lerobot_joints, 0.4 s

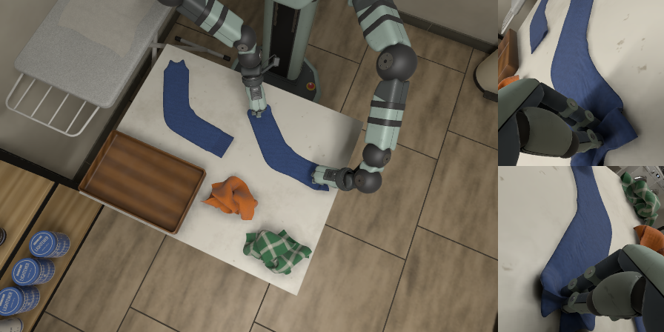R joints 105 -2 59 109 43 30 -22, 412 92 14, 0 0 -100, 81 59 0, 0, tips 11 34 106, 20 41 105, 3 44 106, -9 34 53. L joints 101 40 25 51 0 -67 -117, 546 364 15, 0 0 -100, -5 100 0, 0, tips 13 -31 106, 20 -43 106, 7 -43 106, -9 -34 53. Torso joints 710. Base. Camera 864 267 1065, -24 -12 -96, -41 91 -1
{"right_j1.pos": 104.8, "right_j2.pos": -1.5, "right_j3.pos": 59.1, "right_j4.pos": 108.8, "right_j5.pos": 43.1, "right_j6.pos": 30.2, "right_j7.pos": -21.6, "right_grip.pos": 0, "right_thumb_x.pos": 10.8, "right_thumb_y.pos": 33.8, "right_thumb_z.pos": 105.9, "right_index_x.pos": 19.6, "right_index_y.pos": 41.2, "right_index_z.pos": 105.3, "right_middle_x.pos": 3.2, "right_middle_y.pos": 43.6, "right_middle_z.pos": 105.9, "right_ring_x.pos": -8.5, "right_ring_y.pos": 33.8, "right_ring_z.pos": 52.9, "left_j1.pos": 100.6, "left_j2.pos": 40.3, "left_j3.pos": 25.4, "left_j4.pos": 51.0, "left_j5.pos": -0.5, "left_j6.pos": -67.4, "left_j7.pos": -117.2, "left_grip.pos": 0, "left_thumb_x.pos": 12.7, "left_thumb_y.pos": -31.0, "left_thumb_z.pos": 105.8, "left_index_x.pos": 20.2, "left_index_y.pos": -42.8, "left_index_z.pos": 105.7, "left_middle_x.pos": 6.7, "left_middle_y.pos": -42.7, "left_middle_z.pos": 106.3, "left_ring_x.pos": -8.6, "left_ring_y.pos": -33.9, "left_ring_z.pos": 52.8, "t1.pos": 710.0, "forward.pos": 0.0, "left.pos": 0.0, "turn_left.pos": 0.0}

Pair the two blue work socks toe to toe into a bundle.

{"right_j1.pos": 110.7, "right_j2.pos": -0.8, "right_j3.pos": 63.2, "right_j4.pos": 108.6, "right_j5.pos": 46.2, "right_j6.pos": 23.4, "right_j7.pos": -19.9, "right_grip.pos": 0, "right_thumb_x.pos": 14.0, "right_thumb_y.pos": 55.7, "right_thumb_z.pos": 98.2, "right_index_x.pos": 16.8, "right_index_y.pos": 31.4, "right_index_z.pos": 101.4, "right_middle_x.pos": 4.0, "right_middle_y.pos": 33.9, "right_middle_z.pos": 101.1, "right_ring_x.pos": -8.5, "right_ring_y.pos": 33.8, "right_ring_z.pos": 49.8, "left_j1.pos": 110.0, "left_j2.pos": 40.4, "left_j3.pos": 22.0, "left_j4.pos": 58.4, "left_j5.pos": 1.6, "left_j6.pos": -66.9, "left_j7.pos": -115.2, "left_grip.pos": 1, "left_thumb_x.pos": 14.3, "left_thumb_y.pos": -51.2, "left_thumb_z.pos": 98.7, "left_index_x.pos": 17.9, "left_index_y.pos": -34.7, "left_index_z.pos": 102.8, "left_middle_x.pos": 4.3, "left_middle_y.pos": -32.5, "left_middle_z.pos": 101.2, "left_ring_x.pos": -8.6, "left_ring_y.pos": -33.9, "left_ring_z.pos": 49.8, "t1.pos": 710.0, "forward.pos": 0.0, "left.pos": 0.1, "turn_left.pos": 0.0}
